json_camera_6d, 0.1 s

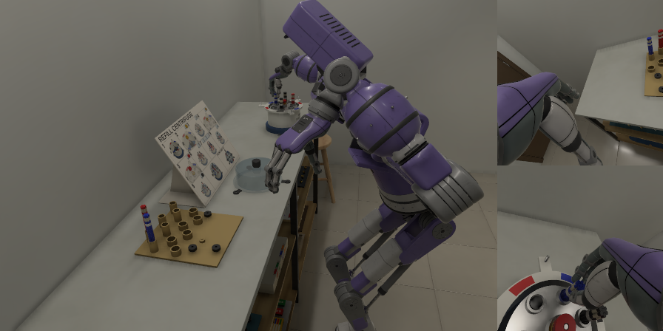R 142 -368 1943, 6 88 48, -56 -37 74, 12, tips 15 33 125, 24 60 125, 6 59 126, -11 43 56. L 98 23 805, 7 89 45, 91 -25 33, 96, tips 15 12 123, 21 -106 124, 4 -106 125, -13 -107 122. Base. Camera 731, -7 -89 -45
{"right": {"position": [0.142, -0.368, 1.943], "rotation": [-0.827, 0.315, -0.466, -0.559, -0.367, 0.744], "gripper": 0.012, "thumb": [0.015, 0.033, 0.125], "index": [0.024, 0.060, 0.125], "middle": [0.006, 0.059, 0.126], "ring": [-0.011, 0.043, 0.056]}, "left": {"position": [0.098, 0.023, 0.805], "rotation": [-0.407, -0.388, 0.827, 0.911, -0.245, 0.333], "gripper": 0.096, "thumb": [0.015, 0.012, 0.123], "index": [0.021, -0.106, 0.124], "middle": [0.004, -0.106, 0.125], "ring": [-0.013, -0.107, 0.122]}, "base": [0.000, 0.000, 0.000]}

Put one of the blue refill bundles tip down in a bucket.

{"right": {"position": [0.142, -0.368, 1.943], "rotation": [-0.827, 0.315, -0.466, -0.559, -0.367, 0.744], "gripper": 0.015, "thumb": [0.015, 0.031, 0.125], "index": [0.024, 0.062, 0.125], "middle": [0.006, 0.061, 0.126], "ring": [-0.011, 0.043, 0.055]}, "left": {"position": [0.098, 0.023, 0.805], "rotation": [-0.407, -0.388, 0.827, 0.911, -0.245, 0.333], "gripper": 0.096, "thumb": [0.015, 0.012, 0.123], "index": [0.021, -0.106, 0.124], "middle": [0.004, -0.106, 0.125], "ring": [-0.013, -0.107, 0.122]}, "base": [0.000, 0.000, 0.000]}
